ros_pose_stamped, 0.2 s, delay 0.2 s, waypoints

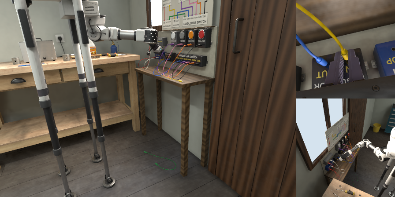R 827 73 865, 64 -3 -77, 5 100 1, 11. Base. Camera -112 -1271 1061, 46 82 -33, 86 -50 -5
pose: {position: {x: 0.8272, y: 0.0730, z: 0.8650}, orientation: {x: 0.025, y: 0.941, z: -0.005, w: 0.338}}
gripper: {position: 0.0106}
base: {forward: 0.0000, left: 0.0000, turn_left: 0.000}

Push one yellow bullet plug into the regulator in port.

pose: {position: {x: 0.8404, y: 0.0727, z: 0.8648}, orientation: {x: 0.025, y: 0.939, z: -0.003, w: 0.342}}
gripper: {position: 0.0000}
base: {forward: -0.0006, left: -0.0005, turn_left: 0.000}
